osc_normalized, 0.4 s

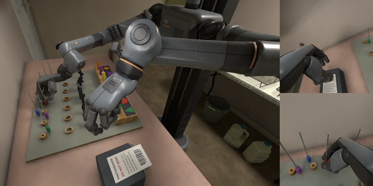R 753 12 866, 30 50 -81, 85 -52 0, 7, tips 17 34 124, 24 57 125, 6 59 125, -13 40 67. L 568 353 1023, 0 0 -100, -92 -40 0, 35, tips 17 -21 124, 26 -73 125, 6 -72 125, -13 -40 66. Base. Camera 621 606 1315, -40 -69 -60, -90 43 10

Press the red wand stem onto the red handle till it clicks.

[0.000, 0.000, 0.000, 0.000, 0.000, 0.000, 1.00, 0.023, 0.180, -0.084, -0.004, -0.084, -0.039, 0.000, -0.074, -0.041, 0.000, -0.001, -0.021, 0.000, 0.000, 0.000, 0.000, 0.000, 0.000, 0.27, 0.000, 0.000, 0.000, 0.000, 0.000, 0.000, 0.000, 0.000, 0.000, 0.000, 0.000, 0.000, 0.000, 0.000, 0.000]
